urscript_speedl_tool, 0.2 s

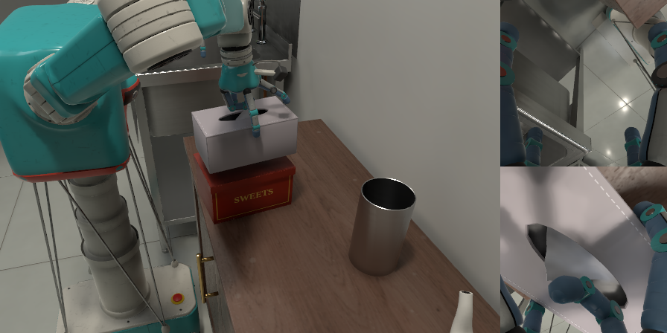R -12 387 747, 11 99 3, -93 11 -36, 66, tips 0 -97 106, 60 0 125, 0 -17 79, -64 0 124. L -152 366 1170, 0 100 0, 26 0 -96, 126, tips 0 73 123, 73 0 123, 0 -73 123, -73 0 123. Camera 613, 0 56 83, 100 0 0

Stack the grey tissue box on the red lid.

speedl(in_tool([-0.058, 0.000, 0.076, 0.00, 0.00, 0.00]), a=5) # right
rq_move(121) # right
set_thumb([0.000, 0.000, 0.000]) # right
set_index([0.000, 0.000, 0.000]) # right
set_middle([0.000, 0.000, 0.000]) # right
set_ring([0.000, 0.000, 0.000]) # right
speedl(in_tool([0.000, 0.000, 0.000, 0.00, 0.00, 0.00]), a=5) # left
rq_move(0) # left
set_thumb([0.000, 0.000, 0.000]) # left
set_index([0.000, 0.000, 0.000]) # left
set_middle([0.000, 0.000, 0.000]) # left
set_ring([0.000, 0.000, 0.000]) # left
